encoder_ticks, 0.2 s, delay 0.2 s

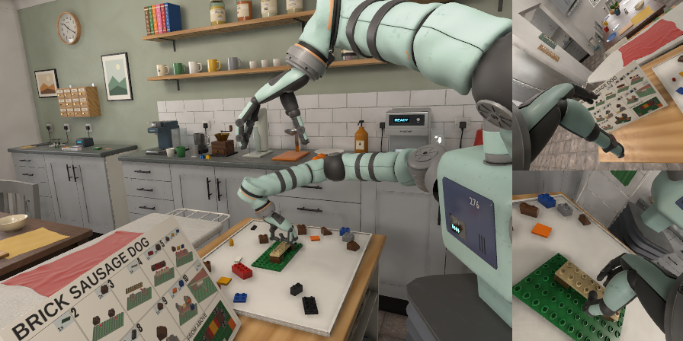R joints 69 65 -63 76 157 -139 -71, 465 -371 902, 4 -22 -97, -90 42 -13, 13, tips 14 21 90, 14 56 91, 5 36 62. L joints 138 61 -83 92 134 -108 96, 486 107 1300, 0 0 -100, -100 0 0, 81, tips 13 10 103, 18 -89 104, 3 -90 105. Torso joints 234. Base. Camera 494 699 1385, 4 -97 -22, -100 -3 -6
2830,2788,1330,2911,3830,465,1238,13,14,21,90,14,56,91,5,36,62,3617,2743,1100,3097,3571,823,3135,81,13,10,103,18,-89,104,3,-90,105,234,0,0,2048

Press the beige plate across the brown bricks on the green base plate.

2814,2781,1350,2845,3909,444,1155,5,15,25,90,16,48,92,5,37,62,3617,2744,1100,3097,3571,823,3135,81,13,10,103,18,-89,104,3,-90,105,234,0,0,2048
